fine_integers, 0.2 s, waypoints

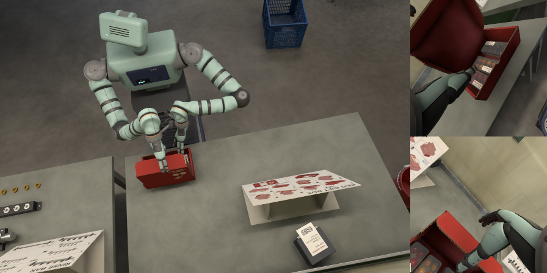R 542 29 1064, 7 0 -100, 100 1 7, 81, tips 13 -10 103, 18 89 104, 3 89 105. L 378 103 908, -23 6 -97, -94 24 24, 25, tips 47 -86 63, 23 -120 81, 4 -129 86. Base. Camera 974 226 2096, -44 -1 -90, 16 98 -9
54196,2870,106444,21759,21866,761,8060,1255,-1028,10330,1769,8904,10388,342,8938,10541,37759,10297,90760,18232,-23561,-2864,2546,4707,-8647,6316,2264,-12037,8133,359,-12869,8561,0,0,0

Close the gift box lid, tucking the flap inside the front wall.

54190,2870,106450,21757,21864,754,8013,1261,-1029,10390,1763,8997,10397,344,8942,10562,38469,9987,89407,18232,-23562,-2867,2541,4707,-8747,6217,2266,-12049,8153,369,-12844,8574,-2,-10,-2
